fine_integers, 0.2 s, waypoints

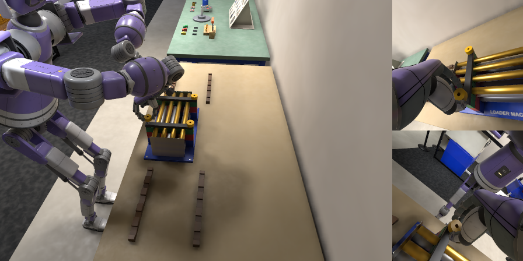R 461 -91 161, 0 0 -100, -99 -11 0, 23, tips 15 25 124, 24 63 126, 7 63 126, -10 43 55. L 459 91 160, 0 0 -100, -86 -51 0, 23, tips 16 -27 124, 24 -65 125, 6 -64 125, -10 -43 55. Base. Camera 718 -817 784, -7 73 -68, 100 9 0
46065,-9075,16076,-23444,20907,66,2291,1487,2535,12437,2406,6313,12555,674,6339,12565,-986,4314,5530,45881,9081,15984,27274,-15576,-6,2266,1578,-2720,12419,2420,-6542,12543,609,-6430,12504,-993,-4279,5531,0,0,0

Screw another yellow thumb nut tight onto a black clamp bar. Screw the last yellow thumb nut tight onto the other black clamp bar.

46062,-9083,16088,-23441,20909,63,797,1547,4021,12046,2274,5544,12337,619,5628,12261,-983,4269,5569,45878,9080,15996,27272,-15575,-6,763,1715,-4059,12097,2300,-5768,12344,590,-5899,12315,-989,-4197,5581,15,-2,0
